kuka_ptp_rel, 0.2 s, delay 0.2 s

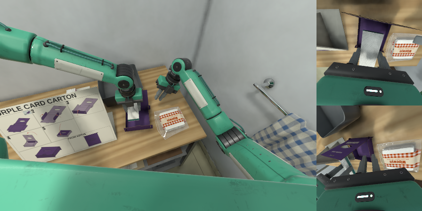R joints 41 5 -36 84 58 -102 37, 582 39 139, -18 47 -86, 16 -85 -50, 16. L joints 104 35 -126 117 88 -60 91, 491 159 152, 0 0 -100, 22 -98 0, 51. Torso joints 735. Base. Camera 130 6 696, 58 4 -81, 8 -100 0

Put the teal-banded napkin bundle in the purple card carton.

R: PTP_REL {A1 0.14, A2 -0.01, A3 0.10, A4 0.22, A5 0.11, A6 -0.26, A7 0.22}
L: PTP_REL {A1 -3.28, A2 -0.86, A3 0.52, A4 -2.94, A5 -1.63, A6 0.77, A7 -0.78}
L: GRIP(41.8)
SET_torso({t1 -2.7})
